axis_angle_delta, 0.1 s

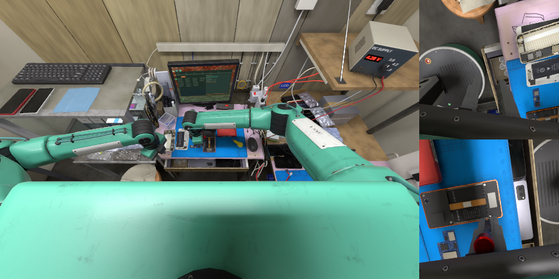R 495 37 66, -2 -22 -97, -100 0 3, 6. L 394 239 134, 0 0 -100, 91 -42 0, 26. Base. Head 0 60. Camera 122 2 765, 50 0 -87, 0 -100 0

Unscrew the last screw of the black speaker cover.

right position: 0.2 0.0 0.0; rotation: -0.04 0.02 -1.00 29.0; gripper: 0.0
left position: 0.0 0.0 0.0
base: 0.0 0.0 0.0
